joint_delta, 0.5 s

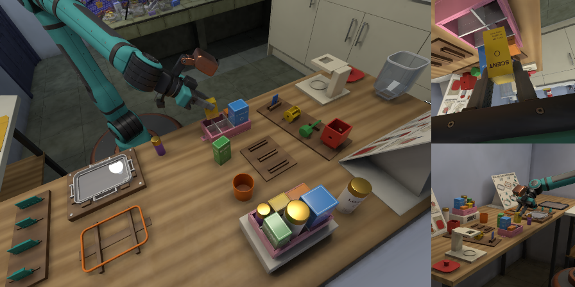R joints -22 -16 126 50 51 -82, 481 315 923, 16 71 -68, -98 21 -1, 29. Camera 1004 114 1361, -61 24 -76, 46 88 -10

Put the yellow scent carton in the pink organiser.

R493543486534561393496
